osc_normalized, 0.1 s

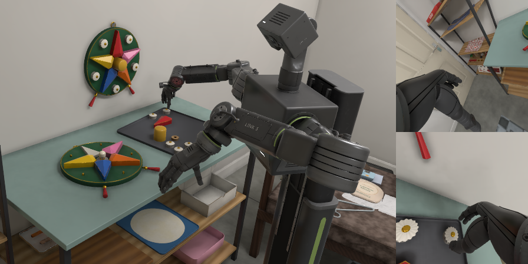R 198 -797 54, 0 0 -100, 8 -100 0, 45, tips 12 10 105, 20 68 106, 5 69 105, -8 34 55, -18 33 50. L 408 178 259, 0 0 -100, -100 0 0, 81, tips 13 10 103, 18 -89 104, 3 -90 105, -11 -90 102, -24 -88 86. Base. Camera 684 1003 831, -31 -84 -44, -95 30 10

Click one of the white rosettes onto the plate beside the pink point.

[-0.006, 0.001, -0.039, 0.000, 0.000, 0.000, -0.13, 0.000, 0.000, 0.000, 0.000, 0.000, 0.000, 0.000, 0.000, 0.000, 0.000, 0.000, 0.000, 0.000, 0.000, 0.000, 0.000, 0.000, 0.000, 0.000, 0.000, 0.000, -1.00, 0.000, 0.000, 0.000, 0.000, 0.000, 0.000, 0.000, 0.000, 0.000, 0.000, 0.000, 0.000, 0.000, 0.000, 0.000, 0.000, 0.000, 0.000]
